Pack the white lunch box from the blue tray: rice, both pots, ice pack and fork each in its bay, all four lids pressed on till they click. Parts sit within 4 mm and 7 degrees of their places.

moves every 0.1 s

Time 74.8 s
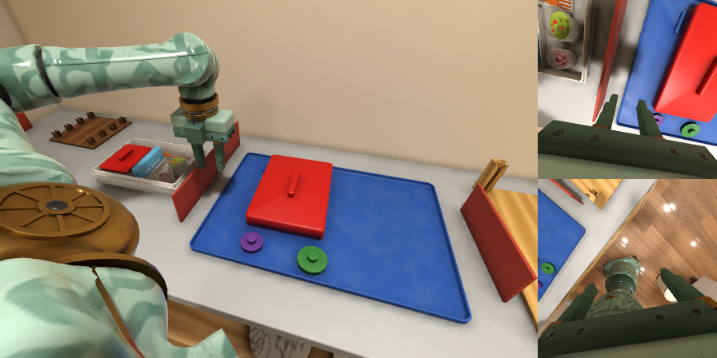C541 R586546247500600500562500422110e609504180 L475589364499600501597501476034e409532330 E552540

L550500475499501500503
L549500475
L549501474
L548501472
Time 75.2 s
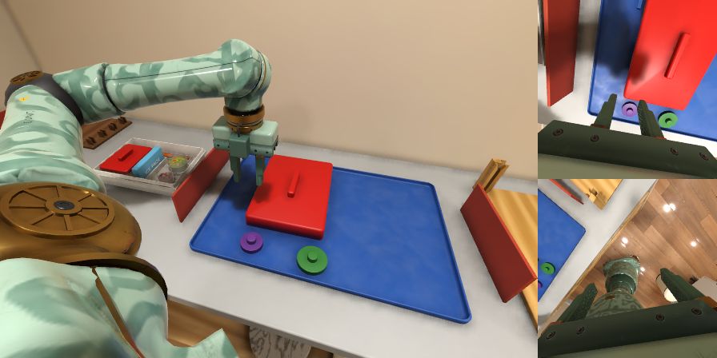C541 R586546247500600500562500422110e609504179 L496589354499600501597501475037e423542342 E552540

L546500470499500500500
L543499467
L541500464
L537500460
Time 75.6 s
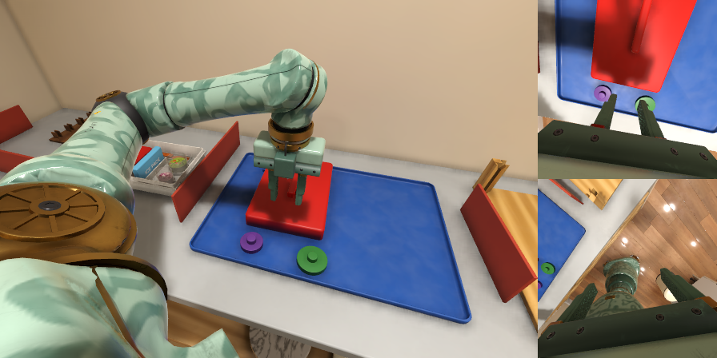C541 R586546247500600500562500422110e609504179 L515590340500600500597500475037e444553351 E552540

L533502458
L525511464
L518520474
L509523486
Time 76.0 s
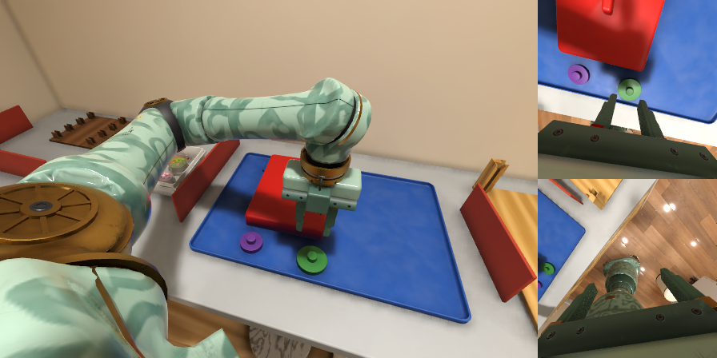C541 R586546247500600500562500422110e609504180 L525595327500600500597500475037e459557353 E552540

L503521494
L500513499
hold
hold
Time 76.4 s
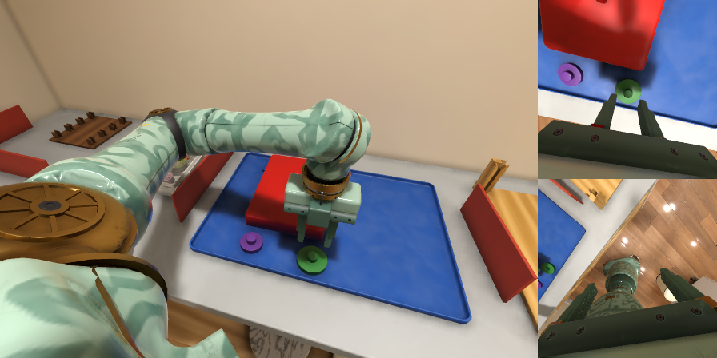C541 R586546247500600500562500422110e609504179 L525600326500600500597500475037e460561352 E552540

hold
hold
hold
hold
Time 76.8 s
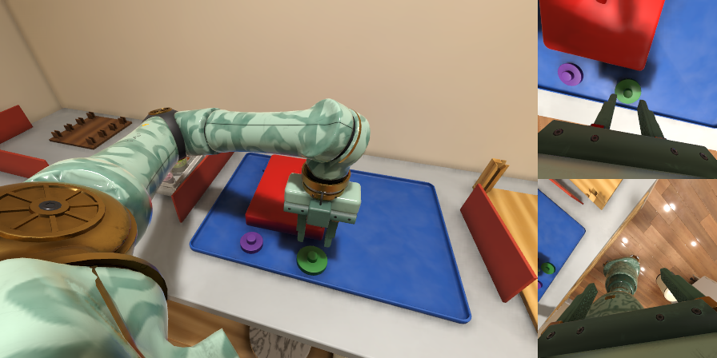C541 R586546247500600500562500422110e609504179 L525600326500600500597500475037e460561352 E552540

L499500500
hold
L499499499
hold
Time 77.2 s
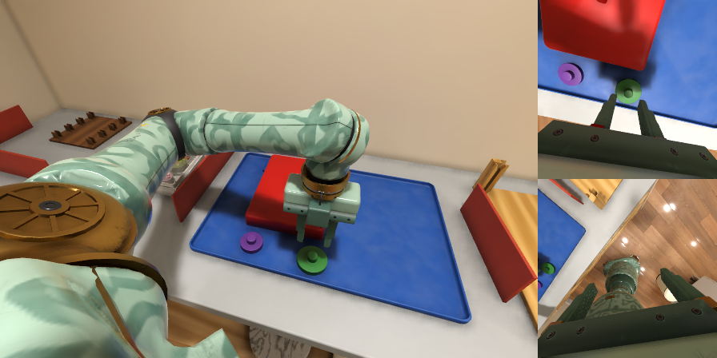C541 R586546247500600500562500422110e609504179 L525600326500600500597500475037e460561352 E552540

hold
L500509500
L501519500
L501522499
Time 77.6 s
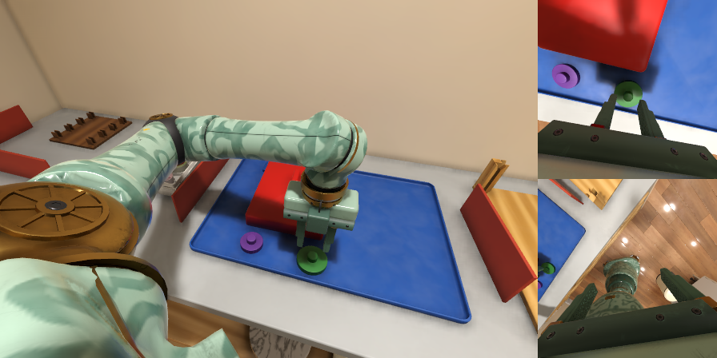C541 R586546247500600500562500422110e609504179 L525605326500600500597500475037e459563352 E552540

L501520499
L500517499
L499515499
L499512500
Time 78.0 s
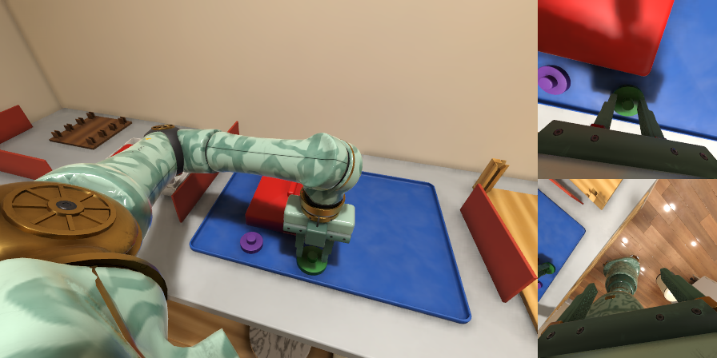C541 R586546247500600500562500422110e609504179 L525612326500600500597500475037e458568350 E552540

L500509500
L500506500
Le500507498
hold
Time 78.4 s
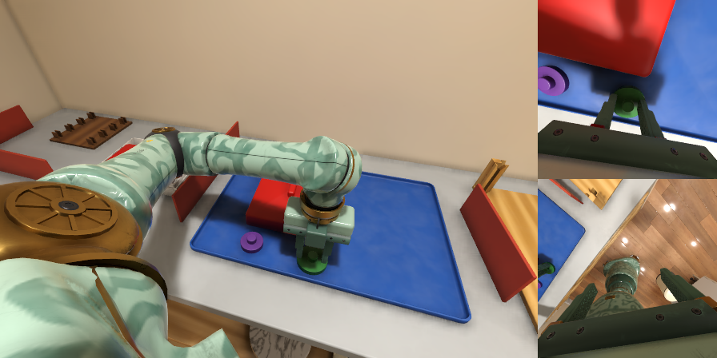C540 R586546247500600500562500422110e609504180 L525613326500600500597500475037e458569350 E552540

hold
L500502500
L500499500
hold
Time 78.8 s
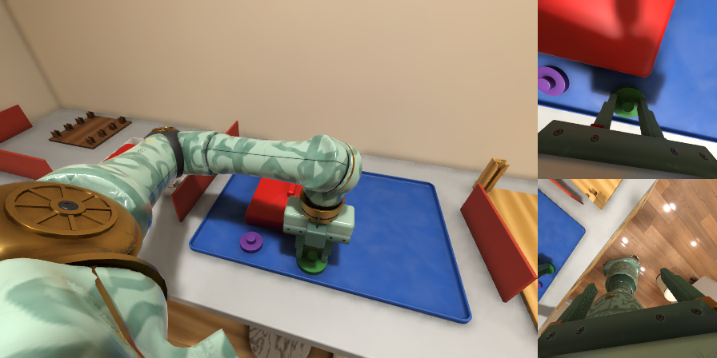C541 R585545247500600500562500422110e609503179 L525612326500600500597500475037e458569350 E552540

hold
hold
L499499500500500500463
L500499500
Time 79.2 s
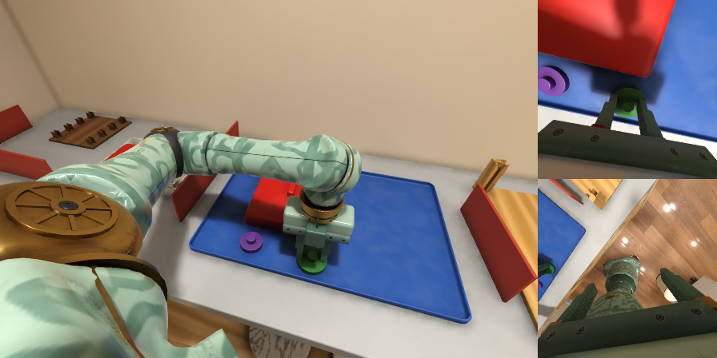C541 R585545247500600500562500422110e609503179 L525612326500600500597500475020e458569350 E552540

hold
hold
hold
hold
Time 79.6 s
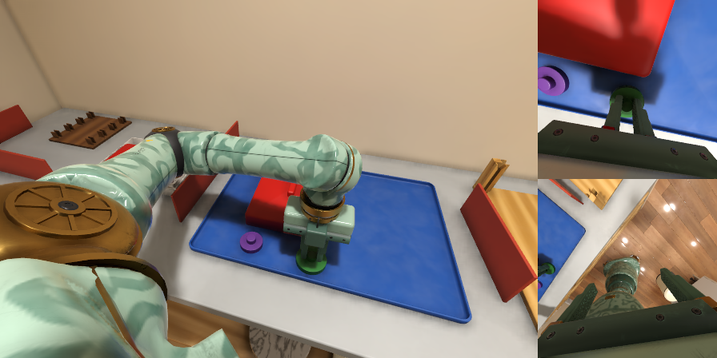C541 R585545247500600500562500422110e609503179 L525612326500600500597500475018e458569350 E552540

L499492499
L499479499
L499467500
L500460500
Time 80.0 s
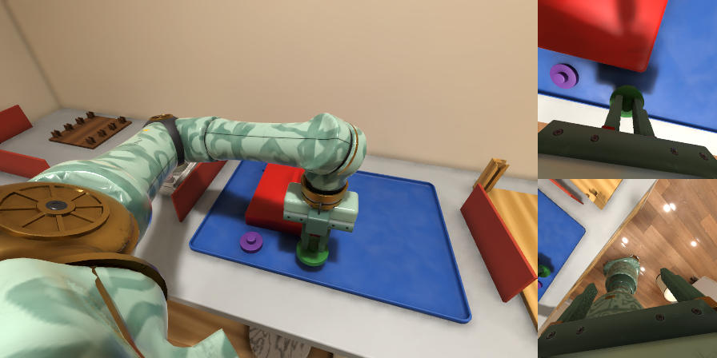C541 R586545247500600500562500422110e609503179 L525602326500600500597500475018e459563352 E552540

L499457501
L496457503
L487464510
L475479521
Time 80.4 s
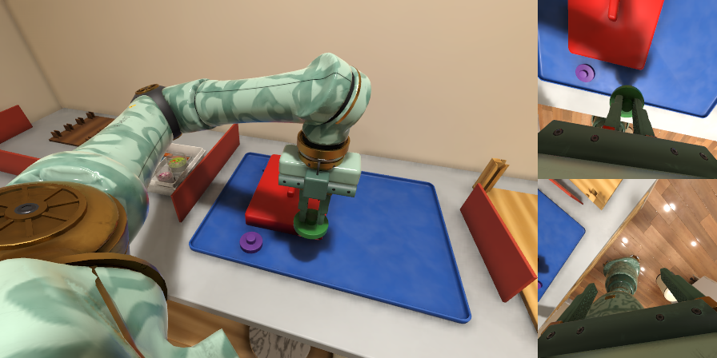C541 R585546247500600500562500422110e609503180 L521586329500600500597500475018e458551354 E552540

L466491529
L461497533
L460500534
L460501534
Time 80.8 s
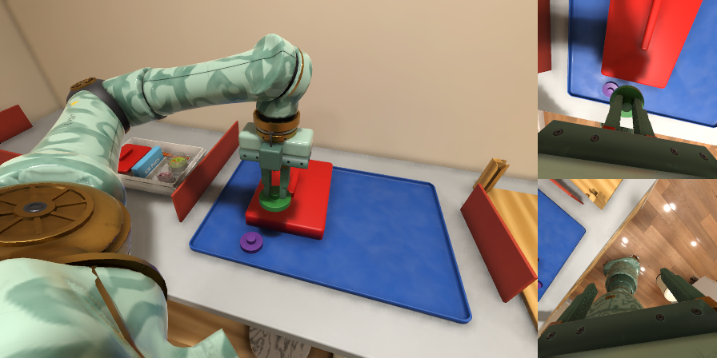C541 R586545247500600500562500422110e609504179 L505585343500600499597500475018e438547349 E552540

L460501534
L460500535501499500500
L460500535
L460500534
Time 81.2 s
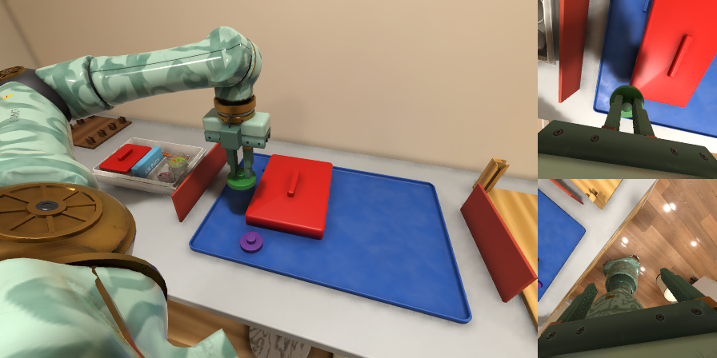C541 R586545247500600500562500422110e609504179 L488586357500600500597500476018e420540340 E552540

L459501535
L460501534501500500500
L460500534
L460500534
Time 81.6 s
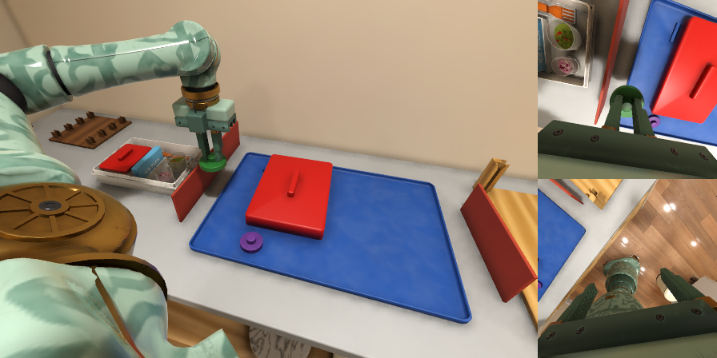C541 R586545247500600500562500422110e609504179 L470586372500600500597500476018e411535332 E552540

L460500534
L460500534501500500500e494501494
L460501534
L460501535
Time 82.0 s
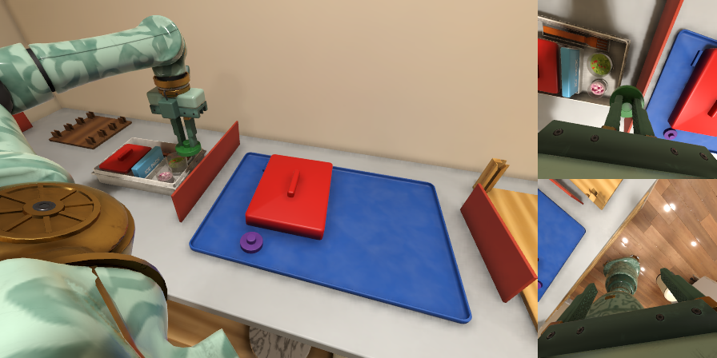C541 R586545247500600500562500422110e609504179 L453586386500600499597499476018e409534329 E552540

L463503532
L468508528
L478513520
L488517511
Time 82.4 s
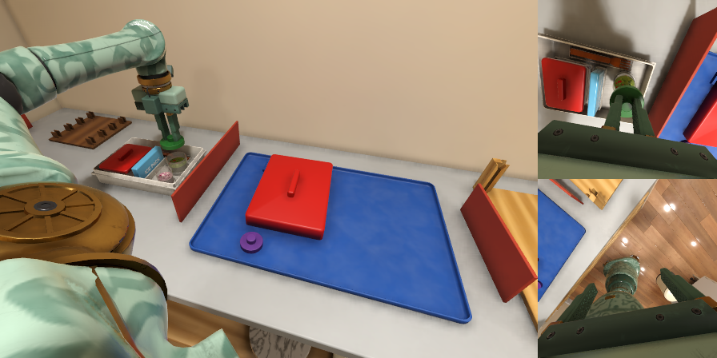C541 R586545247500600500562500422110e609504179 L441590396500600499597500476018e410535331 E552540

L496515504
hold
hold
hold
